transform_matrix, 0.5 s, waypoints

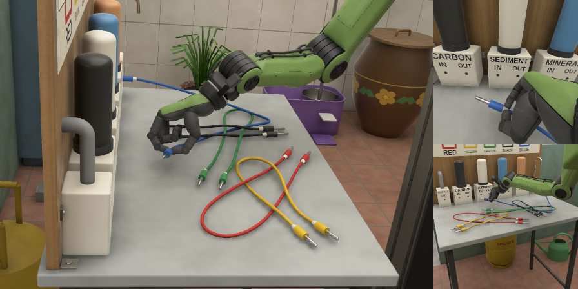R 601 -345 812, 44 24 -87, 55 -83 5, 0, tips 17 37 106, 19 54 107, 7 44 63, -10 42 56. Base. Camera 1326 397 1317, -69 -59 -41, -68 73 9
matrix: 0.710 0.554 0.435 0.601 0.502 -0.831 0.239 -0.345 0.494 0.049 -0.868 0.812; gripper: 0.000; thumb: 0.017 0.037 0.106; index: 0.019 0.054 0.107; middle: 0.007 0.044 0.063; ring: -0.010 0.042 0.056
base: 0.000 0.000 0.000

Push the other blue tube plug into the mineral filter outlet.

matrix: 0.849 0.317 0.423 0.573 0.248 -0.946 0.210 -0.378 0.467 -0.074 -0.881 0.835; thumb: 0.019 0.053 0.097; index: 0.022 0.039 0.097; middle: 0.007 0.045 0.063; ring: -0.010 0.043 0.056
base: 0.000 0.000 -0.001
